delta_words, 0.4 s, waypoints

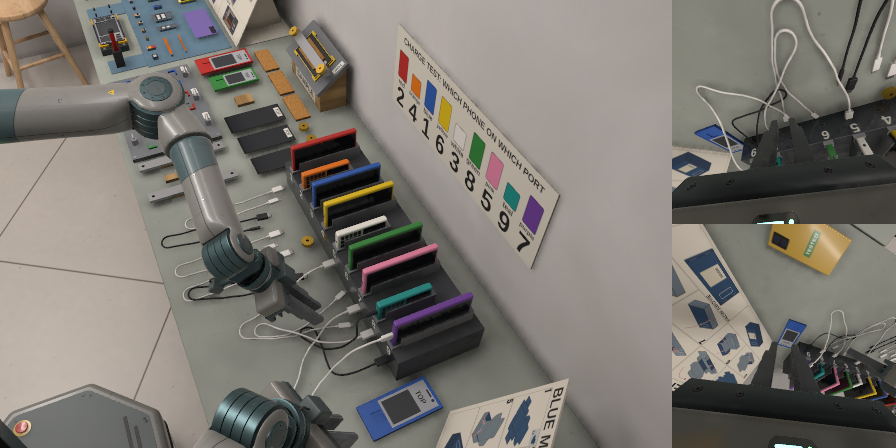R 7 912 383, 41 85 33, -63 0 78, 25. L -44 1048 682, 54 84 9, -17 0 98, 21. Base. Camera 1122, 0 75 66, 100 0 0

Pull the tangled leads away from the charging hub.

R right 0 L left 125 down 21 near 12 tipnear 2 ccw 4 tipleft 8 B500500500
